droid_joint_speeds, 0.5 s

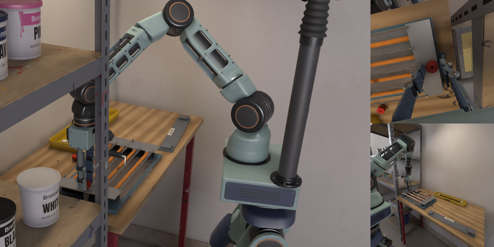R joints 20 44 52 102 -42 55 -124, 501 148 68, 0 0 -100, 12 99 0, 38. Torso joints 387. Base. Camera 124 1335 795, 7 -92 -39, -99 -11 7

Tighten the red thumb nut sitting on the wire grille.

[0.08, 0.07, 0.13, 0.01, -0.12, 0.07, -0.49, 1.00, -0.001, 0.000, 0.000, 0.000]
